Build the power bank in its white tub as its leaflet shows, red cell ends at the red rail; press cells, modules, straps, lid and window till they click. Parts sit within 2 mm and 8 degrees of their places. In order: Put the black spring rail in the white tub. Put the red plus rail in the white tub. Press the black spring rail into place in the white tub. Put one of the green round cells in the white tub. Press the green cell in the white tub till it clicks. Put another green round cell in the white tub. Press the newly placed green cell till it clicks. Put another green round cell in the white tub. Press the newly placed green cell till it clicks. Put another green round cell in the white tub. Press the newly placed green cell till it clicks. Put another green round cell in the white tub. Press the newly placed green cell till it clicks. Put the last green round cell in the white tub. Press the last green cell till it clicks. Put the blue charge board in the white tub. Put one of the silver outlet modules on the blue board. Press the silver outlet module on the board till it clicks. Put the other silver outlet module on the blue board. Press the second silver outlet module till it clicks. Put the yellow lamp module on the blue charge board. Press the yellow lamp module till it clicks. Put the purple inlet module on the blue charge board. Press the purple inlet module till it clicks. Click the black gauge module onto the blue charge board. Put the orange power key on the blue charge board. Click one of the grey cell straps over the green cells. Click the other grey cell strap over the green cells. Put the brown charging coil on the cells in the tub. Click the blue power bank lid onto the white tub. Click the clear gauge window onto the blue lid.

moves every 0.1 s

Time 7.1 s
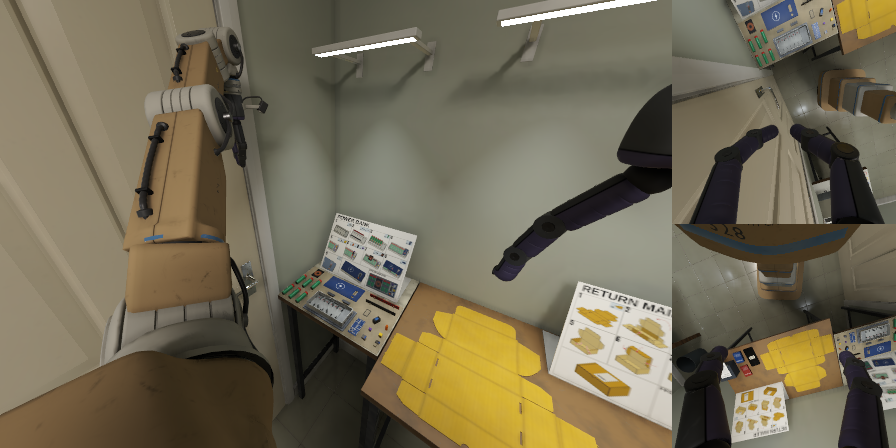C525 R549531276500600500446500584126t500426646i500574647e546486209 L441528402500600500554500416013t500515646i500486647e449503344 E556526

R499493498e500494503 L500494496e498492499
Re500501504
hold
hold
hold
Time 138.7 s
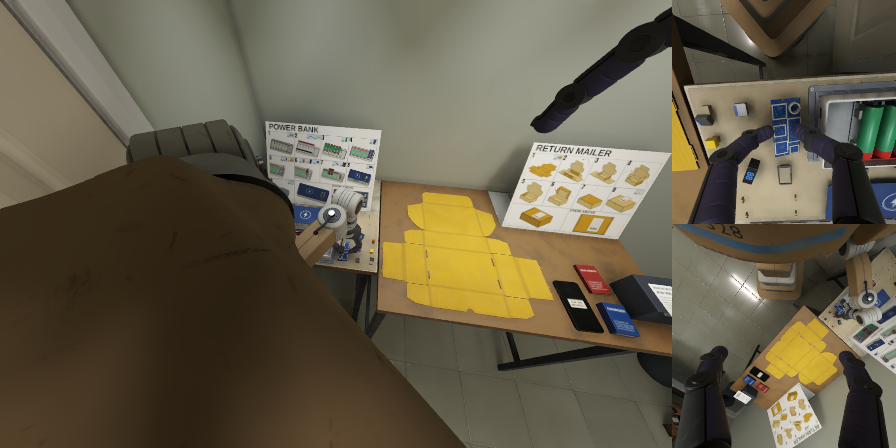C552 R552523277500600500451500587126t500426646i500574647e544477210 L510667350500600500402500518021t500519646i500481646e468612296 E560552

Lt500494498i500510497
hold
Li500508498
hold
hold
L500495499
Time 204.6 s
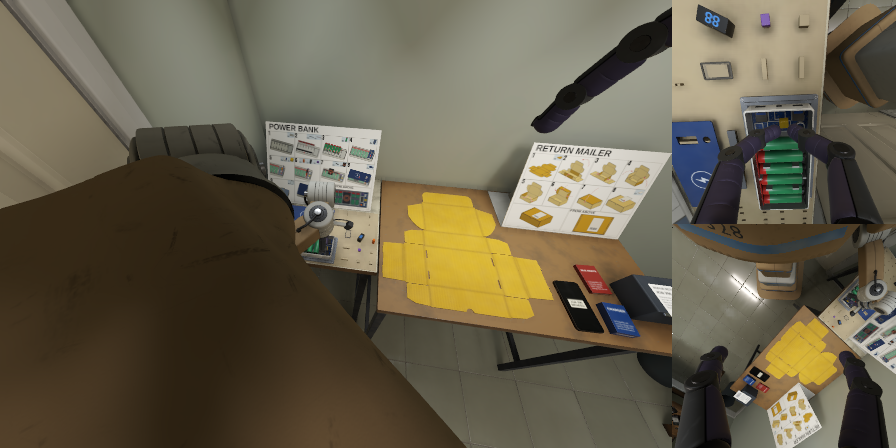C552 R552523277500600500451500587126t500426646i500574647e545477210 L493663352500600500484500401006t500512646i500489646e456611300 E560552

L500505499
L500503499
hold
Li500501500
Lt500496498i500507497
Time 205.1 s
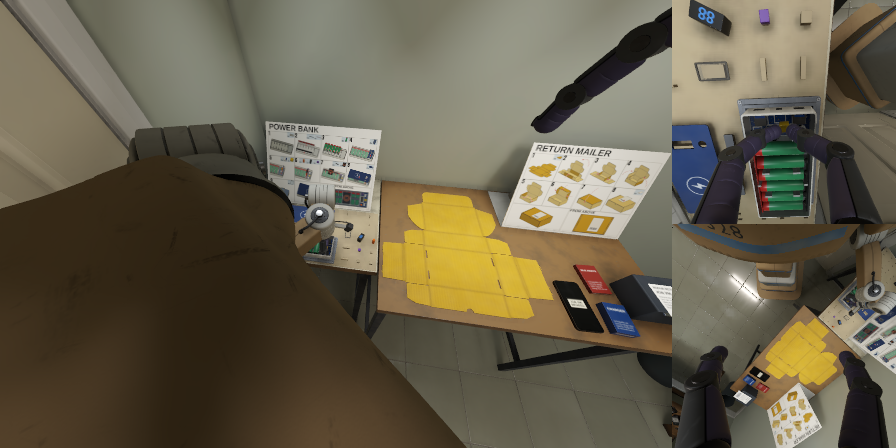C552 R552523277500600500451500587126t500426646i500574647e545477210 L493665353500600500484500401004t500511645i500490646e457611299 E560552

Li500508497
hold
Lt500497499i500505498
Lt500496499i500506497
L500499499t500498500i500504498
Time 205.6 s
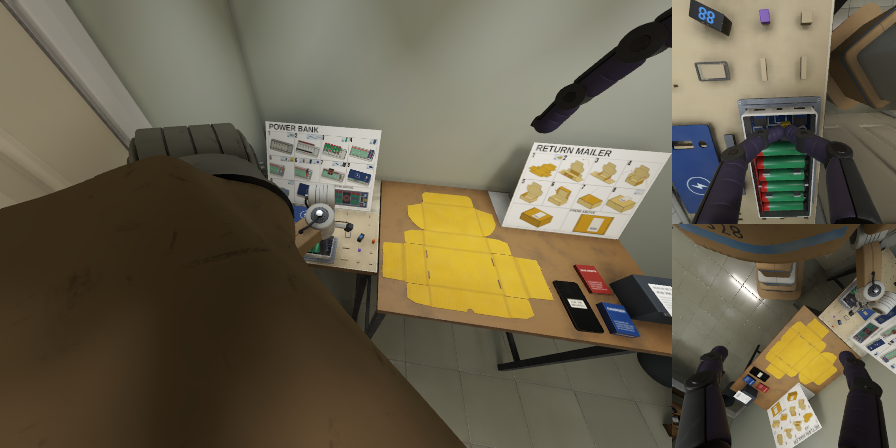C552 R552523277500600500451500587126t500426646i500574647e545477210 L493665352500600500484500401000t500507644i500494645e457611299 E560552

L502499500
L503499500t500499500i500504499
L503499501
L503499501
L503500500
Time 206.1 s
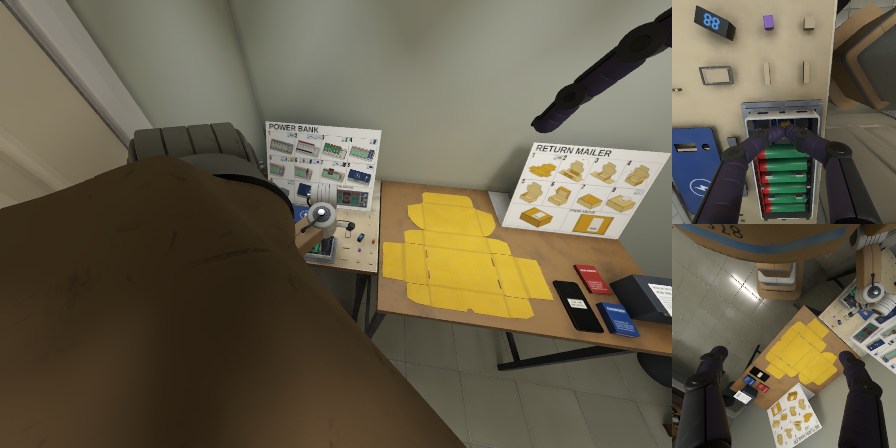C552 R552523277500600500451500587126t500426646i500574647e545477211 L495665353500600500484500401000t500508644i500494645e458611300 E560552

L503500500i500502499
L503499499t500500501i500501500
L503499499t500501501i500500501
L502500499i500499500
Li500499500
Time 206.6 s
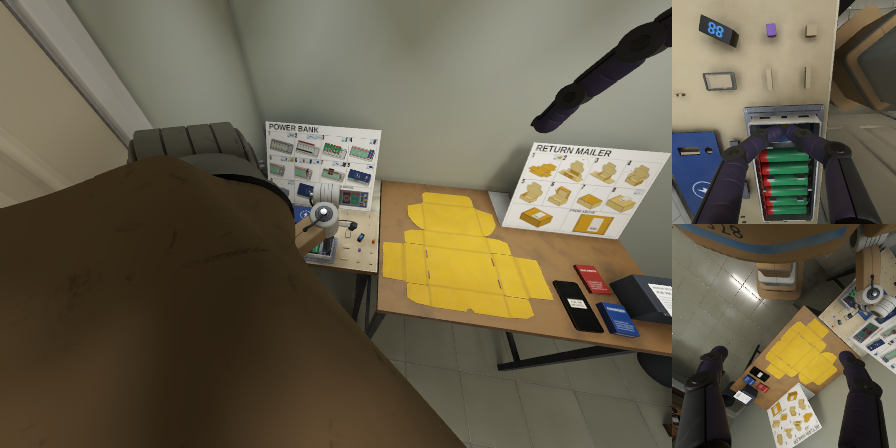C552 R552523277500600500451500587126t500426646i500574647e545477211 L496665354500600500484500401000t500508645i500493646e459611301 E560552

Lt500502501
hold
hold
L500497498i500499501
L499495499
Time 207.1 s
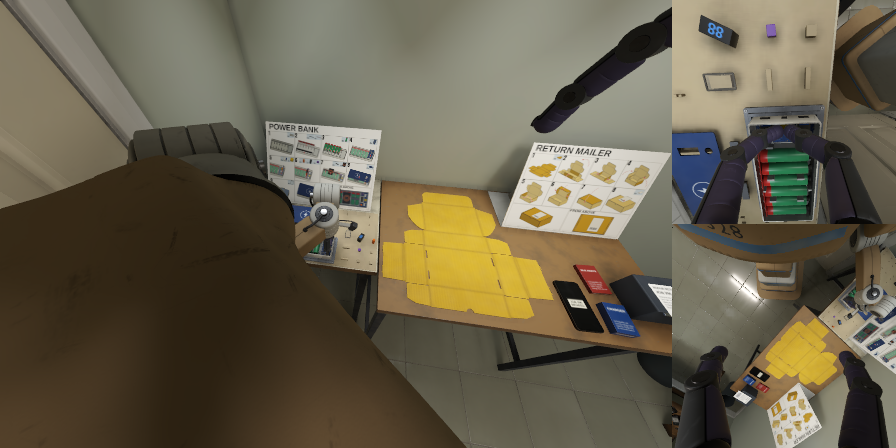C552 R552523277500600500451500587126t500426646i500574647e545477211 L496665353500600500484500401000t500509645i500492646e459611301 E560552

L494491500i500499500
L489487500t500501500i500499500
L486489501
L486493501
L492496500
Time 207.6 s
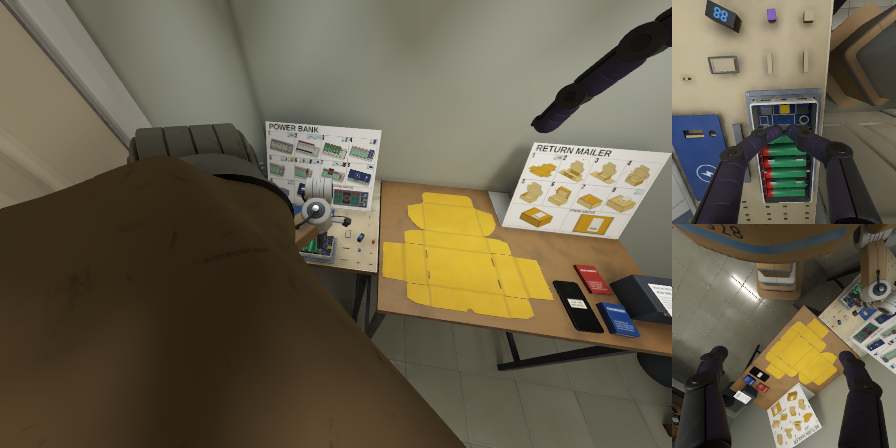C552 R552523277500600500451500587126t500426646i500574647e545477210 L492661354500600500484500401003t500510646i500491646e455610301 E560552

hold
hold
hold
hold
L507500498
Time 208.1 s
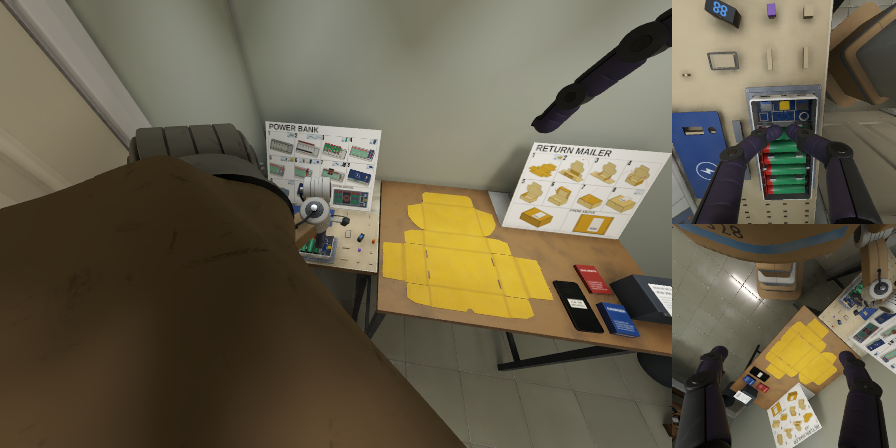C552 R552523277500600500451500587126t500426646i500574647e545477210 L490660354500600500484500401003t500510646i500491646e455610301 E560552

L513502496
L514506496
L511509497
L506509498
L502506498
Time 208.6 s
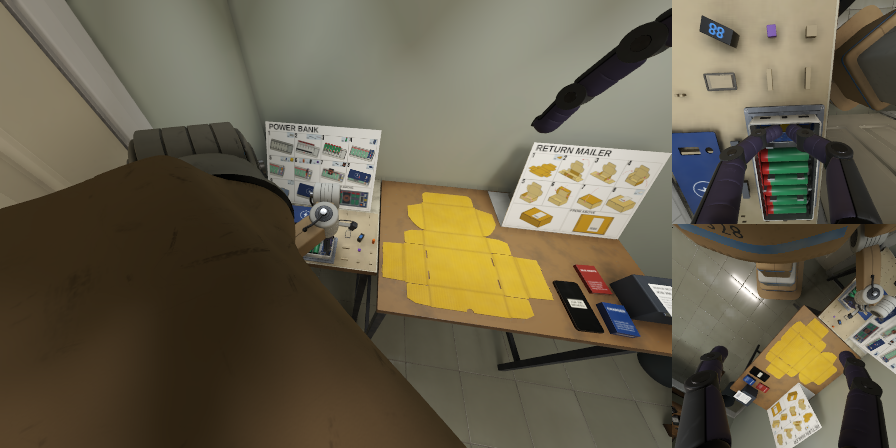C552 R552523277500600500451500587126t500426646i500574647e544477210 L496664353500600500484500401003t500510646i500491646e459611301 E560552

L500505498
L499504499
L499506499t500501501
L499507499
Lt500501502
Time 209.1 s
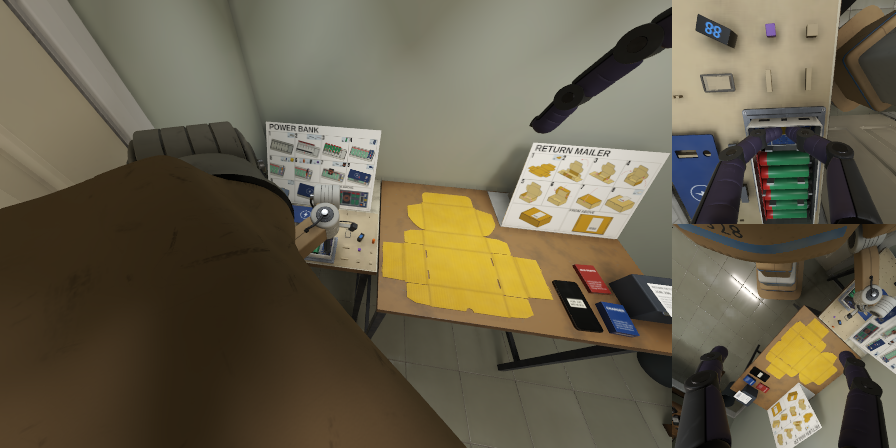C551 R552523277500600500451500587126t500426646i500574647e545478212 L497666354500600500484500401003t500510645i500490646e460611301 E560552

Li500499501
Lt500502502
hold
L499506499
Li500499502
Lt500506502i500496502
L499503499i500495502
L499500498t500506502
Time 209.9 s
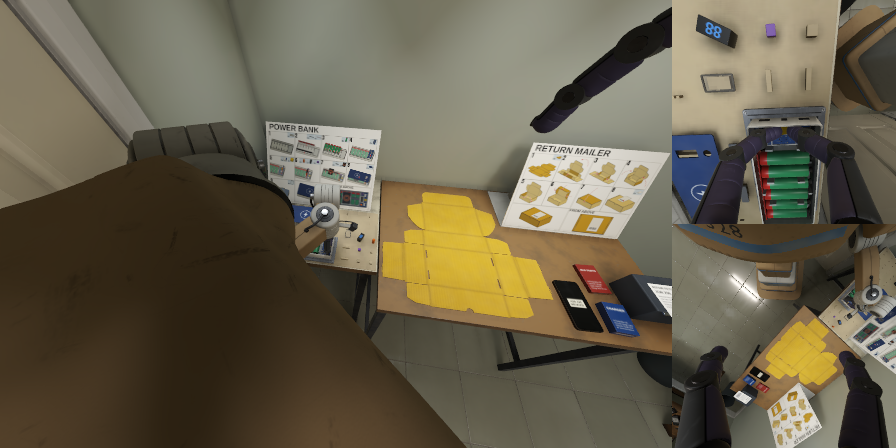C552 R552523277500600500451500587126t500426646i500574647e545478211 L497666354500600500484500401005t500512646i500490646e460611301 E560552

L499496498t500506502i500494502
L498492498t500507502i500493502
L494488499t500506501i500493501
L490486500t500504500i500497499
L488489501t500499499i500501499
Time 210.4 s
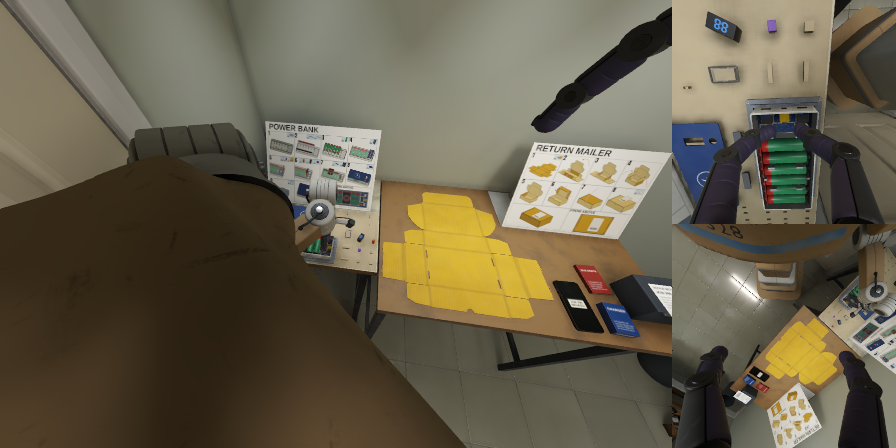C552 R552523277500600500451500587126t500426646i500574647e544477210 L494662354500600500484500401019t500519647i500483648e457611301 E560552

L489493501t500497499i500502499
L494496500t500497499
L498498499
hold
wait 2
L499498499
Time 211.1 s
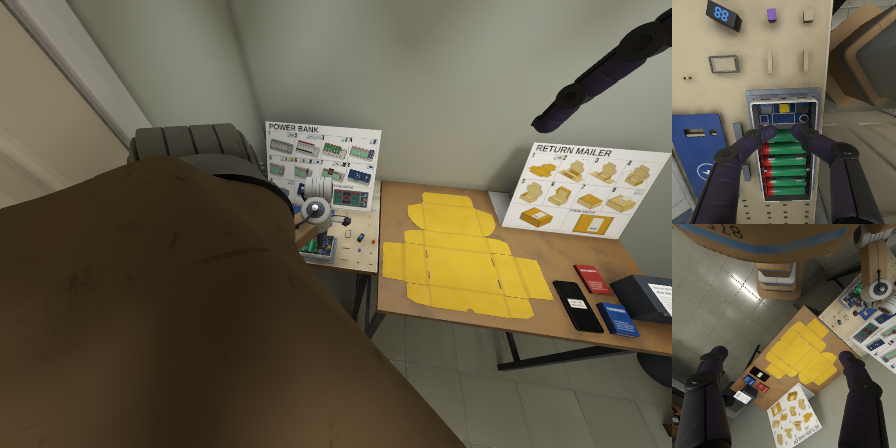C552 R552523277500600500451500587126t500426646i500574647e545477210 L491660354500600500484500401015t500516646i500485647e455610301 E560552

L500497499500503500500
L505497499501515499500
L510498500502528498500
L512498500502536498500
L513498500502539499500
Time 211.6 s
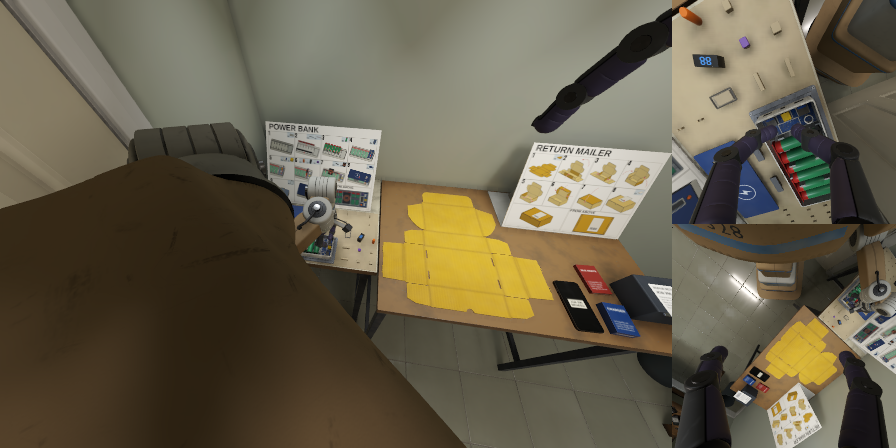C552 R552523277500600500451500587126t500426646i500574647e545477210 L495660355502600501449502414015t500516646i500485647e458611300 E560552

L513498500502539499500
L512499500502536499500
L507507500502523499500
L502514499
L500513498
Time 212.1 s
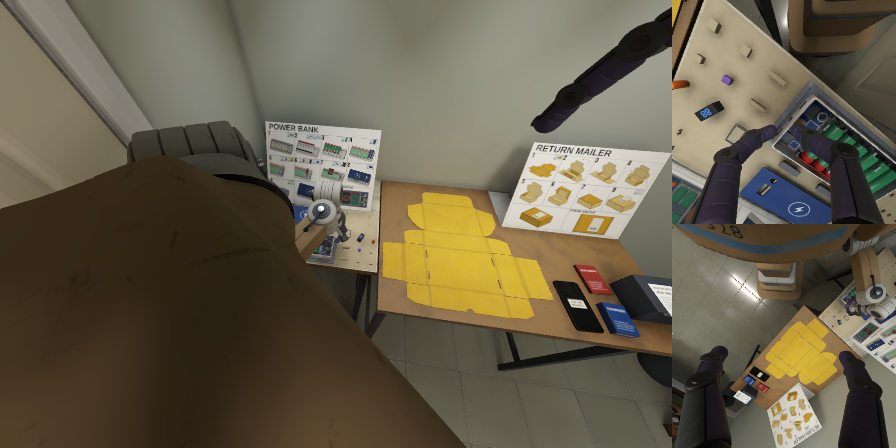C552 R552523277500600500451500587126t500426646i500574647e544477210 L500664355505600502414505449015t500516646i500485647e464612296 E560552

L499509499
L499509499
L500511499
L501510500t500503502
Lt500504503
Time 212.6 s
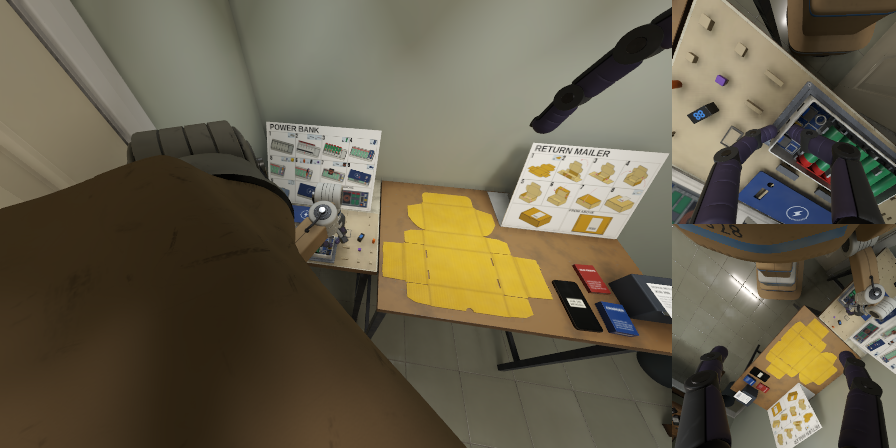C551 R552523277500600500451500587126t500426646i500574647e545478212 L500665356504600502414504449012t500513643i500485647e465612298 E560552

Lt500505504
hold
Lt500506505
Lt500506505
L501509500t500510505i500497500
L501506500t500511505
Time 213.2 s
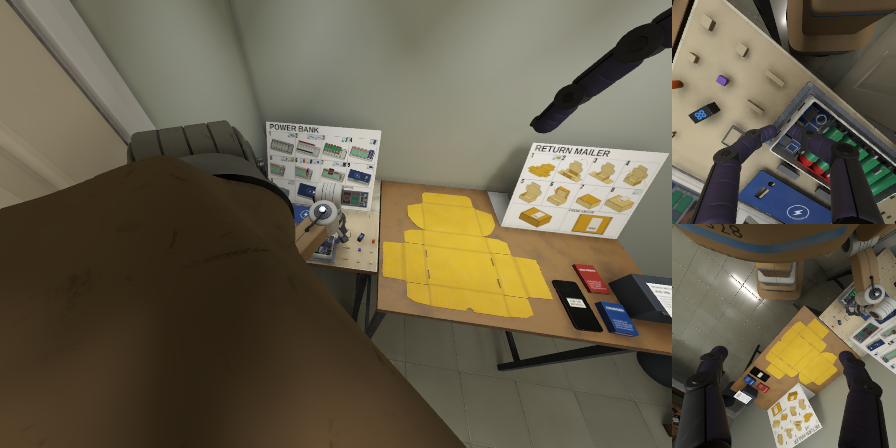C551 R552523277500600500451500587126t500426646i500574647e545478212 L500665356503600502414504449014t500514645i500484647e465612298 E560552

L500502500t500512505
L500493499t500512504
L499485498500497499500t500510503i500501500e492499505
L498485499500483499500t500502500i500501500
L498491499499468499500t500494498
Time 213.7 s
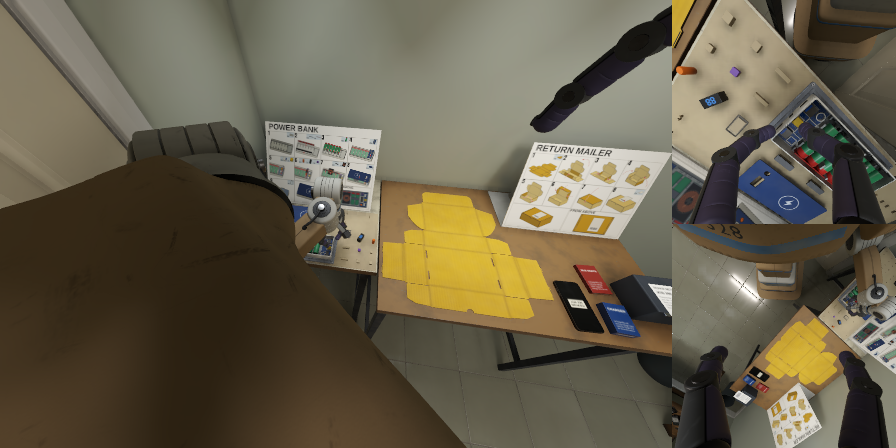C552 R551523277500600500451500587126t500426646i500574647e545477210 L500660355504600503424505435025t500525649i500483647e462611299 E560552

L499496500498462499500t500493497
L499497501498461500500
L499497501498461500500
L498497501498460500500
L498497501499461500500
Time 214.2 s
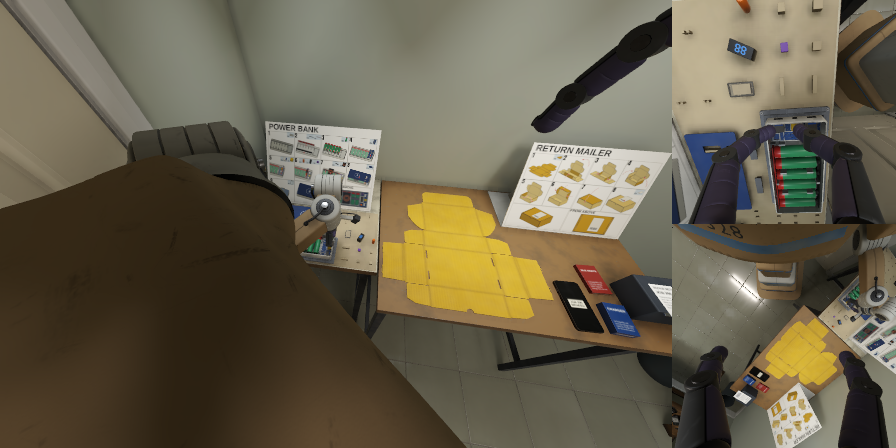C552 R552523277500600500451500587126t500426646i500574647e544477210 L499659356503600501481502402019t500518646i500483647e459611304 E560552

L498497501499461500500
L498497500499461500500
L499497500499460500500
L499498501499461501500
L499498501499461501500
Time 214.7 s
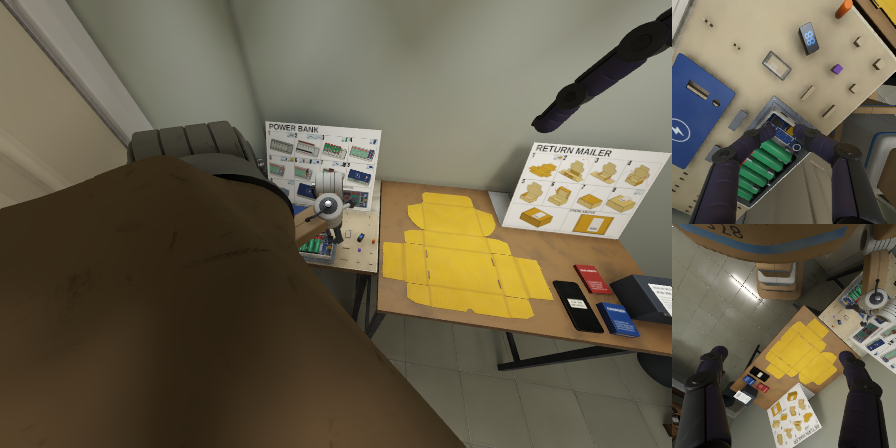C552 R552523277500600500451500587126t500426646i500574647e545477210 L499659358501600501560500420019t500518646i500483647e457609310 E560552

L498497501499461500500e497496514
L498497500499463500500
L499497500499469500500
L499497500500476501500
L499498499500487501500
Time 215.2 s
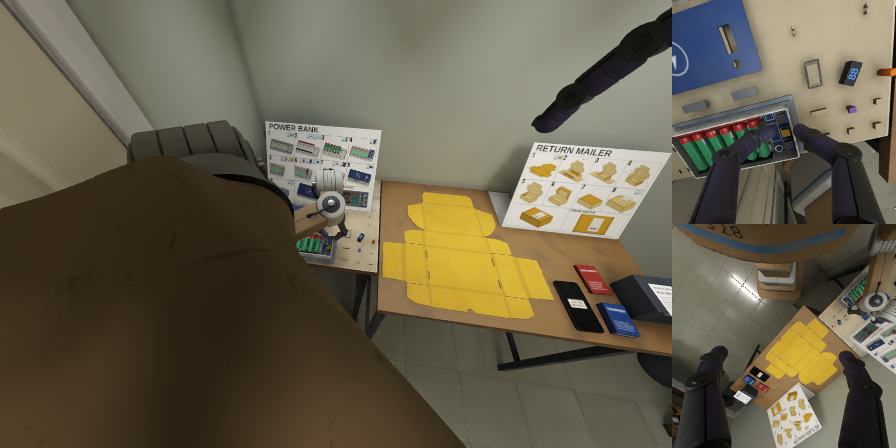C552 R552523277500600500451500587126t500426646i500574647e545477210 L498658358500600500593500463019t500518646i500483647e456607316 E560552

L500498499500496500500
hold
hold
hold
L505498497500499500500
L513497494500497500500
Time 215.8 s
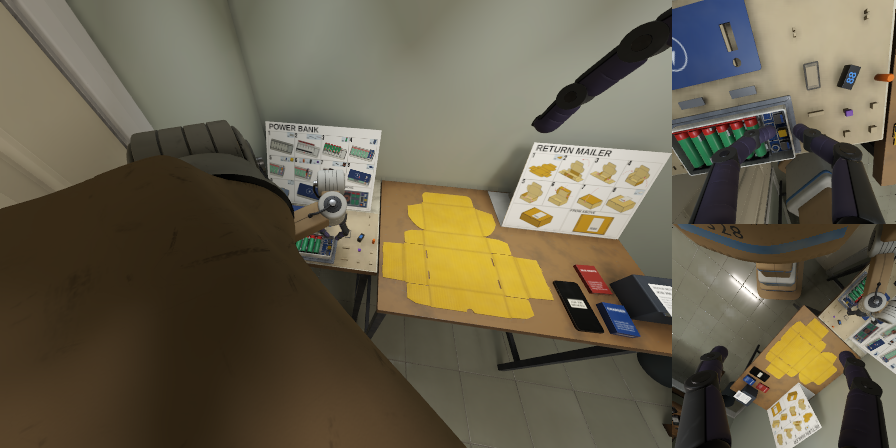C552 R552523277500600500451500587126t500426646i500574647e545477210 L500658358500600500595500468019t500518646i500483647e456607316 E560552

L526496491500495500500
L537496489500493500500
L541500488500492500500
L540503488500492499500
L530503490500494499500
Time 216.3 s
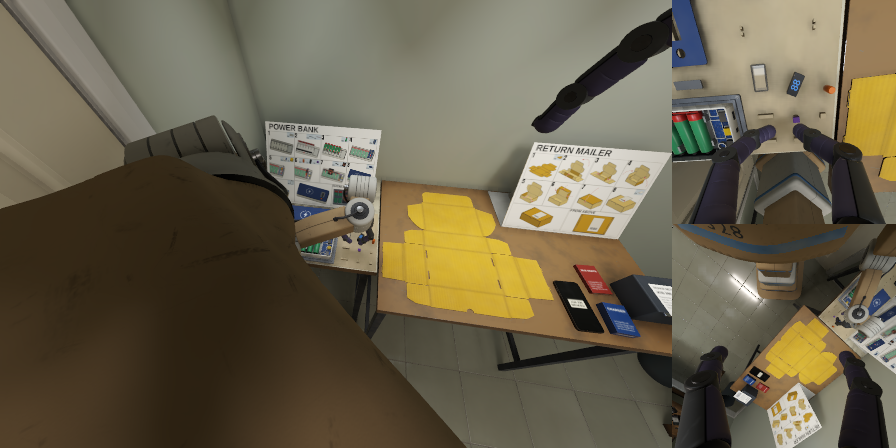C552 R552523277500600500451500587126t500426646i500574647e544477210 L520659352499600500598500481019t500518646i500483647e468607319 E560552

L517501494500496499500
L507500496
hold
hold
hold
hold
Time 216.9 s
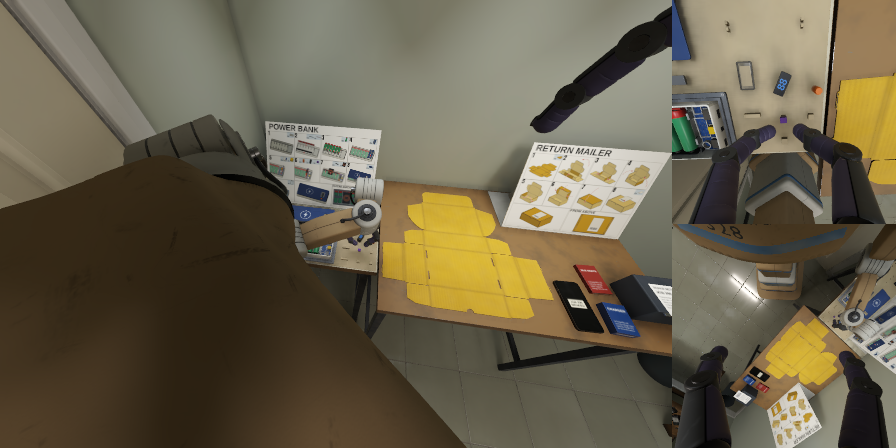C552 R551523277500600500451500587126t500426646i500574647e544477210 L523659352500600499599500484019t500518646i500483647e472607319 E560552

L500502498
L499506498501499500500
L498510498
L498514498500499500500
L500513498500499500500
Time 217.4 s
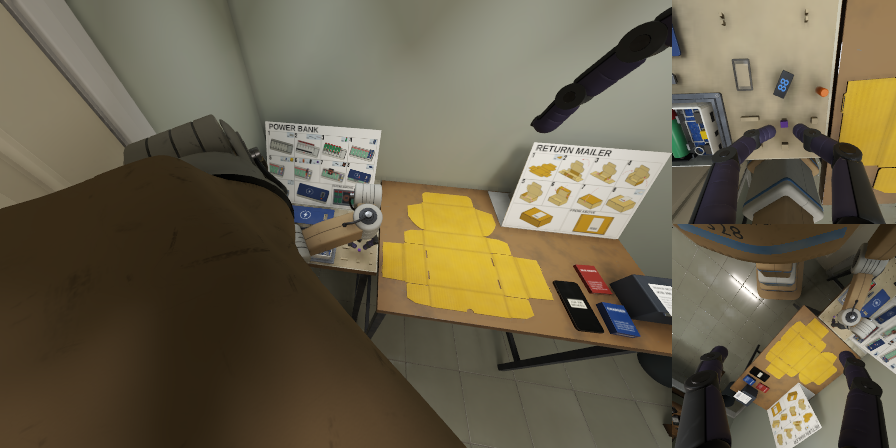C552 R551523277500600500451500587126t500426646i500574647e544477210 L522664351500600500599500485019t500518646i500483647e474609314 E560552

L500511498
L500506498
L499501498
hold
Lt500495500i500505500
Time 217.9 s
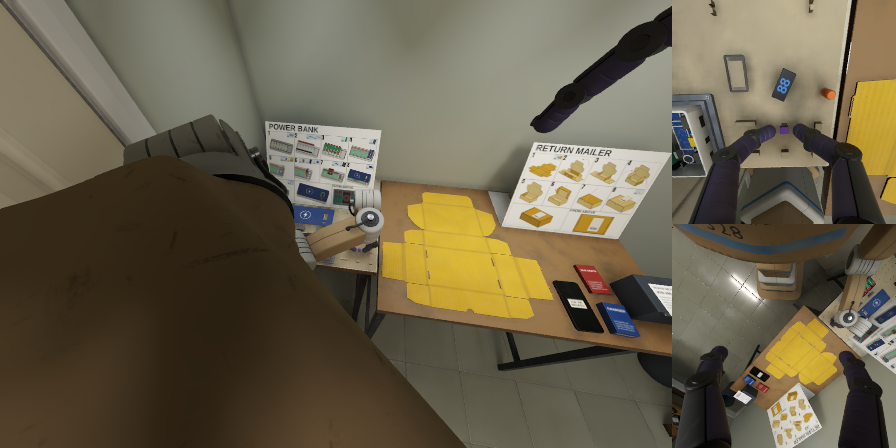C552 R551523277500600500451500587126t500426646i500574647e544477210 L522668351500600500599500485019t500518646i500483647e476609311 E560552

L500498499
Lt500495500i500505500
Lt500495500i500505500
Lt500495500i500505500
Lt500499499i500503499
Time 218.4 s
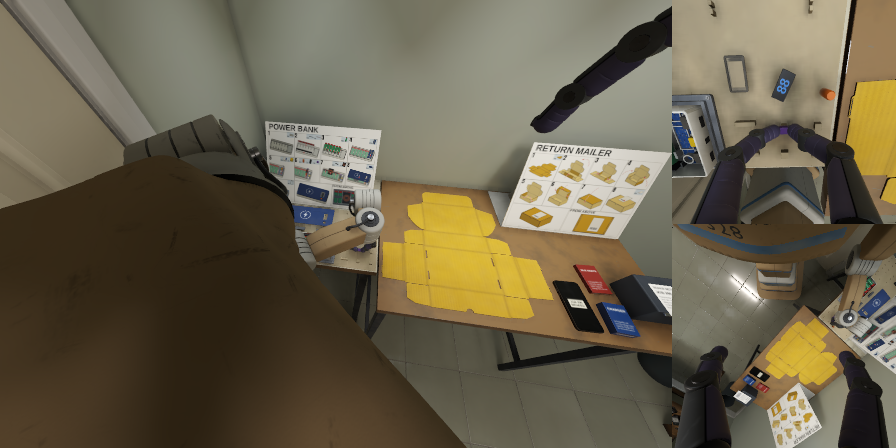C552 R551523277500600500451500587126t500426646i500574647e544477210 L522668351500600500599500485007t500512647i500488647e476609311 E560552

Lt500497498i500506497
hold
Lt500495499i500506498
hold
hold
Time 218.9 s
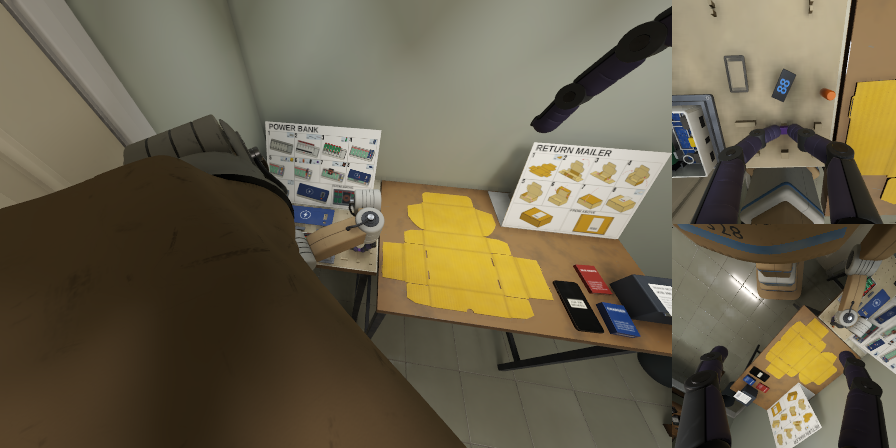C552 R551523277500600500451500587126t500426646i500574647e544477210 L522668351500600500599500485006t500512646i500489647e476609311 E560552

L500495499
L500491499
L499485499
L496481500
L482482504
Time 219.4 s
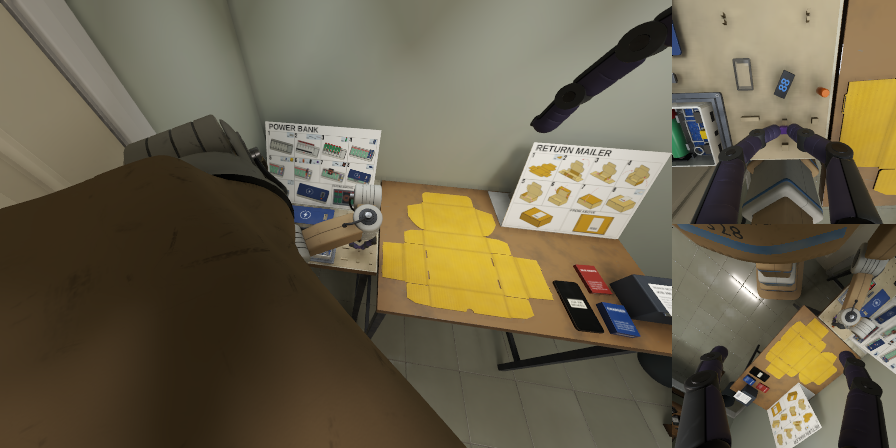C552 R551523277500600500451500587126t500426646i500574647e544477210 L522663351500600500599500485006t500511646i500489647e473608316 E560552

L466486510
L456493513
L452499514500501500500
L457502512
L467502509
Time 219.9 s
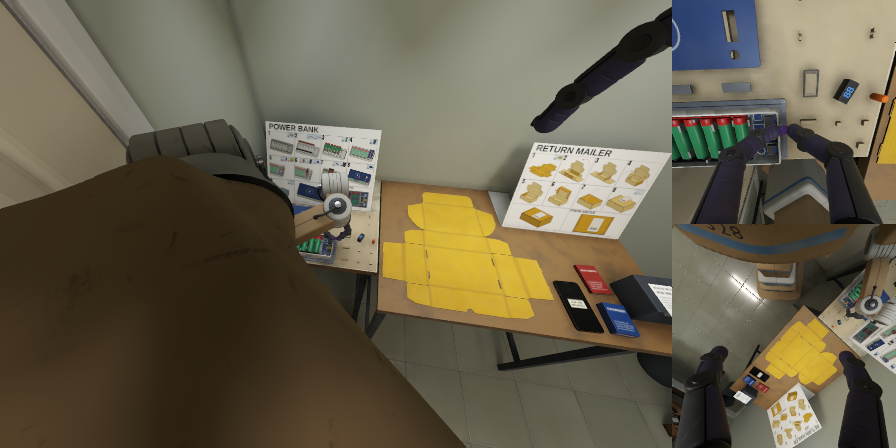C552 R551523277500600500451500587126t500426646i500574647e545477210 L500660359501600500599499485006t500511646i500489647e459608315 E560552

L478501506
L486500503
L493499501500500501500
hold
hold
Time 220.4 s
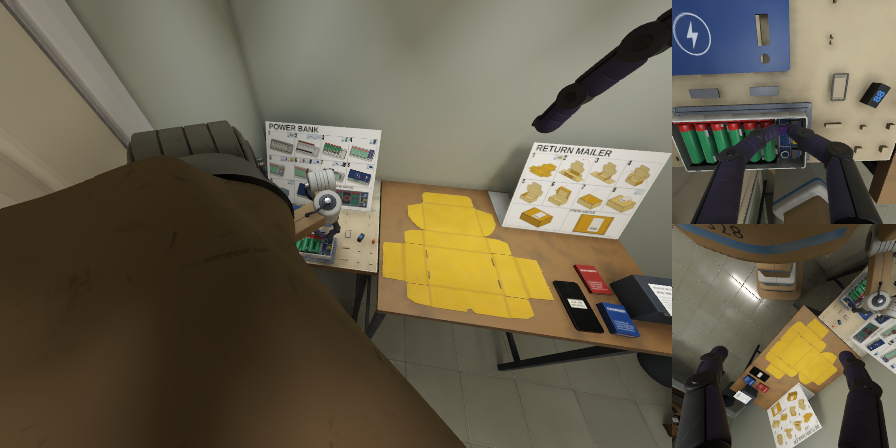C552 R552523277500600500451500587126t500426646i500574647e545477210 L493661361500600500599500484006t500511646i500489647e456608314 E560552

hold
hold
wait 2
L499500498
L499501498500501500500
L499503498
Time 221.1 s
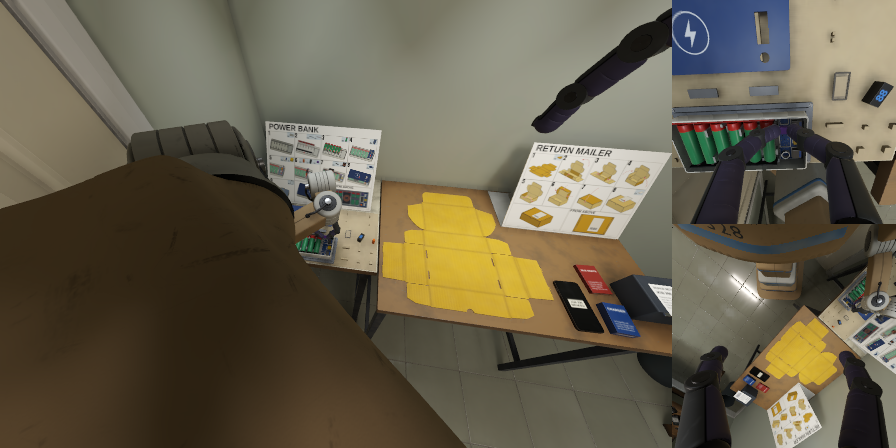C552 R552523277500600500451500587126t500426646i500574647e545477210 L493662361500600500599500484006t500511646i500489647e457608313 E560552

L500504499t500497499i500505498
Lt500499500i500502500
Lt500501500i500499500
L499499498500500500500t500503500i500497500
Lt500504500i500496500
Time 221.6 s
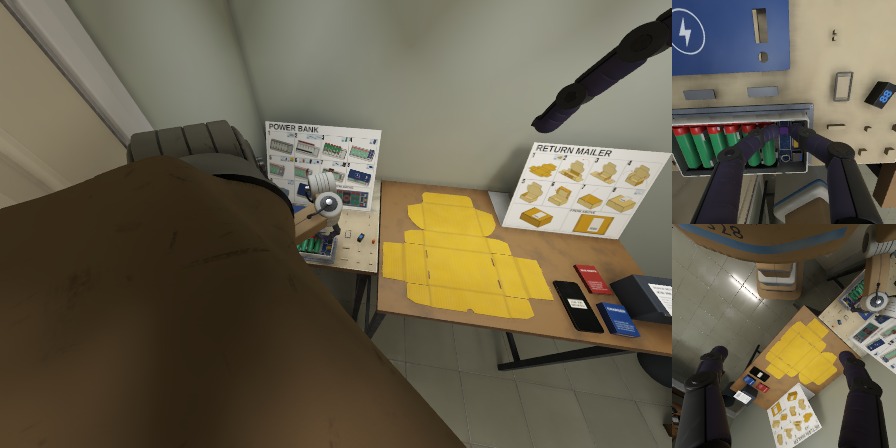C552 R552523277500600500451500587126t500426646i500574647e545477210 L493663361500600499599500484010t500514647i500487647e458609312 E560552

Li500497500
hold
Lt500500499i500500499
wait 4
L500494499
L500490499500502500500
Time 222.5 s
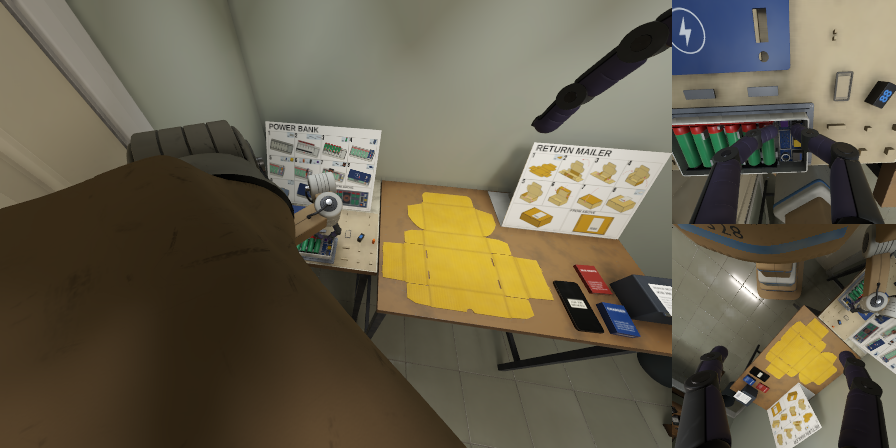C552 R552523277500600500451500587126t500426646i500574647e544477210 L493662361500600500599500484014t500516646i500485646e458609313 E560552

L500492500500515500500
L500496502501528500500
L500498502502533500500
L500498502502534500500
L500498502501534500500
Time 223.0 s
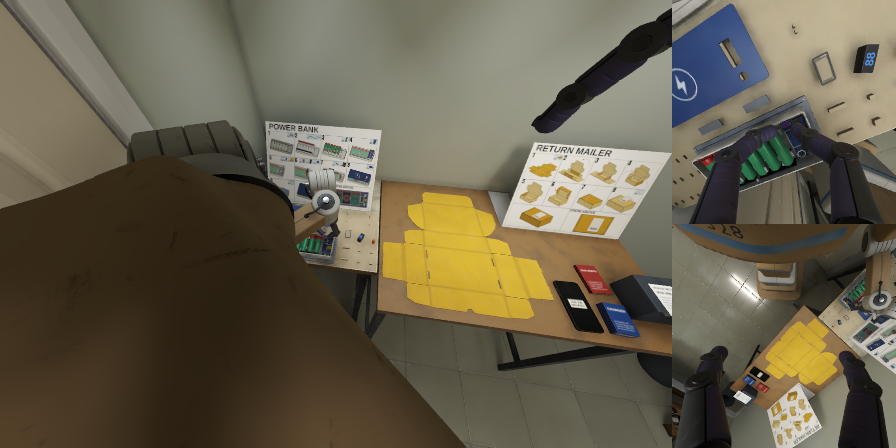C552 R552523277500600500451500587126t500426646i500574647e545477210 L493661362500600501580501440014t500516646i500485646e458609311 E560552

L501498502501534500500
L501498502502535500500
L500498502502534500500
L500498502502534501500
L501498502502534501500
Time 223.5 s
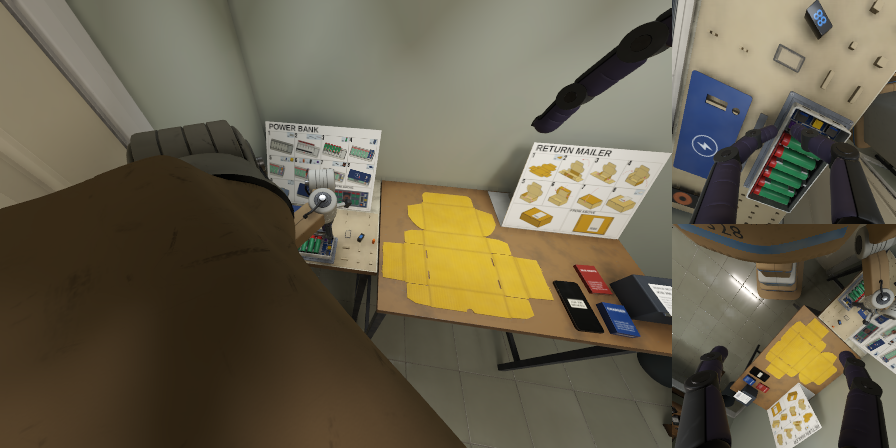C552 R552523277500600500451500587126t500426646i500574647e545477210 L494661364501600503526503404014t500516646i500485646e461610307 E560552

L500498502502534501500
L500500501501530501500
L500506500501519501500
L500511499
L500511498500501500500
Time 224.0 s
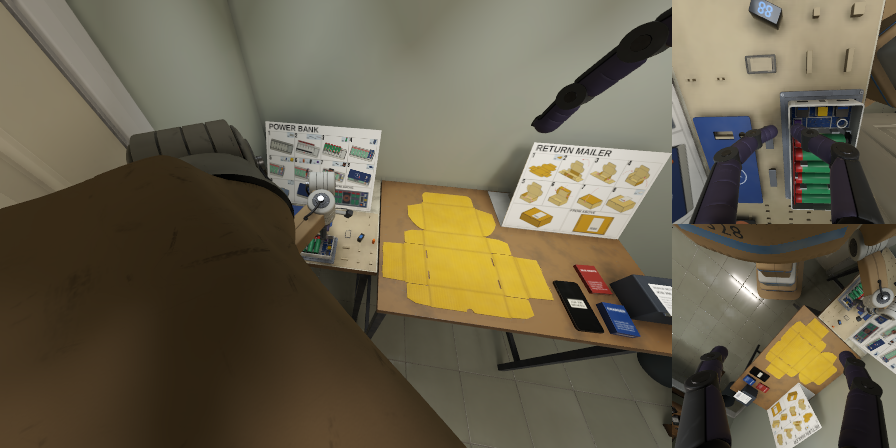C552 R552523277500600500451500587126t500426646i500574647e545477210 L494663365501600505484505401014t500516646i500485646e464611304 E560552

L499509499
L499508499t500501501
L499510499t500502502
L499510500t500504502
Lt500505503
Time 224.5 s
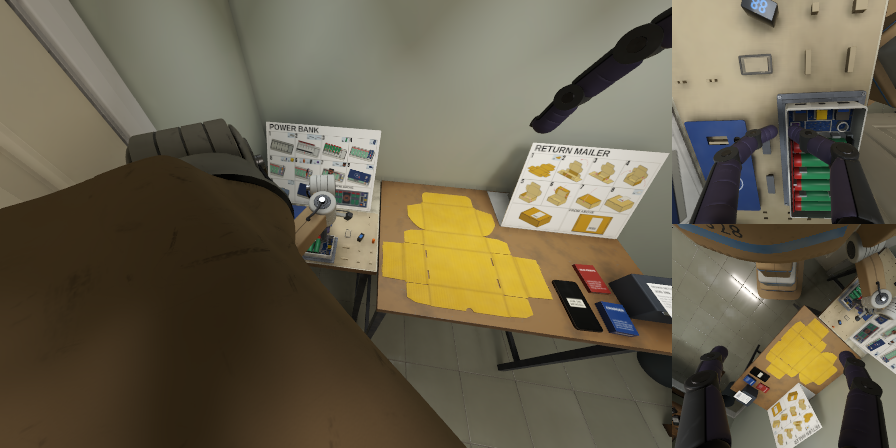C551 R552523277500600500451500587126t500426646i500574647e545478212 L494666366501600504483504402010t500512644i500485646e466611305 E560552

Lt500507504
Lt500507505
Lt500508505
Lt500508505
Lt500512505i500497500
L499506500t500513505
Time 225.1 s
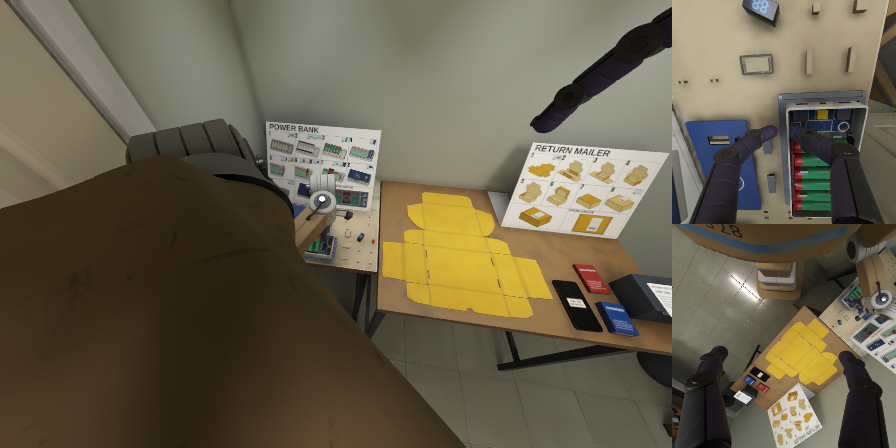C551 R552523277500600500451500587126t500426646i500574647e545478212 L494665366501600504483504402013t500514644i500484646e466611305 E560552

L499501500t500514505
L499492499t500514505
L502483498501501500500t500513504
L518479497501506500500t500503500
L535483496499513500500t500494498
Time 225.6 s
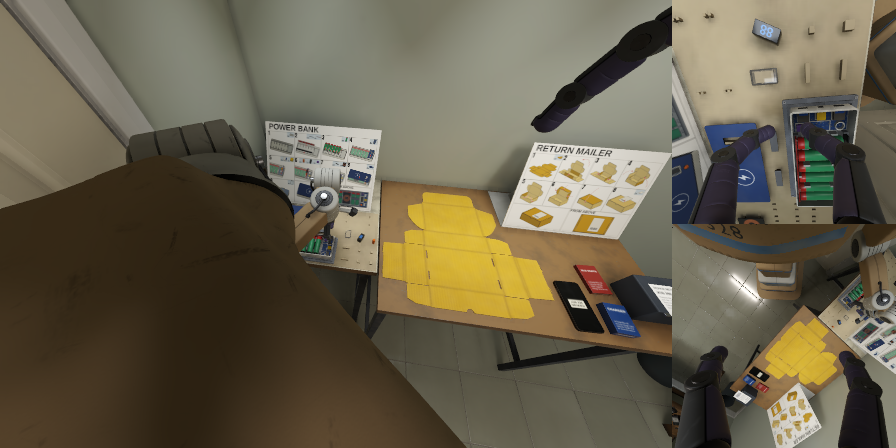C552 R552523277500600500451500587126t500426646i500574647e545477210 L497660365501600505479505402029t500528649i500482647e464611306 E560552

L546491497498519501500t500492497
L551498498497522501500t500494498
L545501499498519500500t500497499
L537501499498516500500
L524500498499511499500
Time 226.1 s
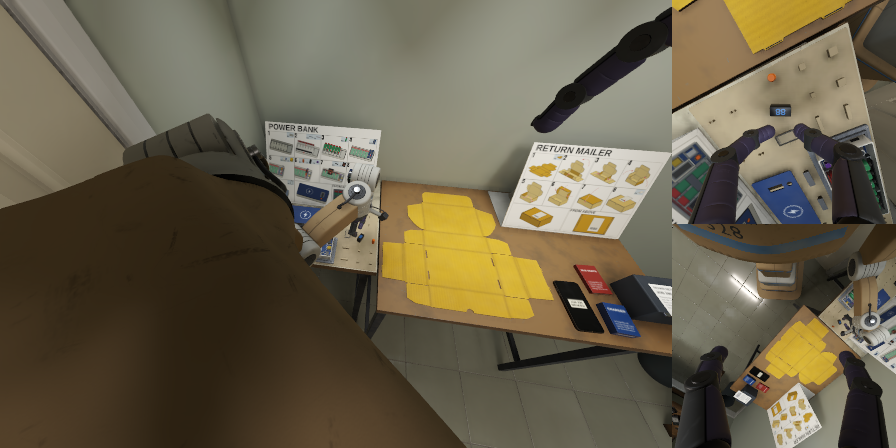C552 R551523277500600500451500587126t500426646i500574647e544477210 L522659365499600500445500416021t500519646i500482647e478608314 E560552

L514499498500506499500
L507498498500503499500
hold
hold
hold
hold
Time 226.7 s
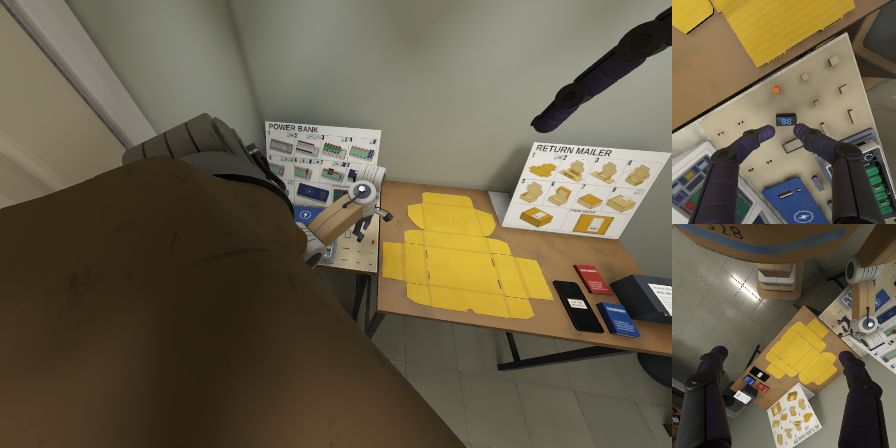C552 R551523277500600500451500587126t500426646i500574647e544477210 L525659364500600500442500419021t500519646i500482647e481608315 E560552

L498505499
L498511499
L499513499
L499511498
L499506498
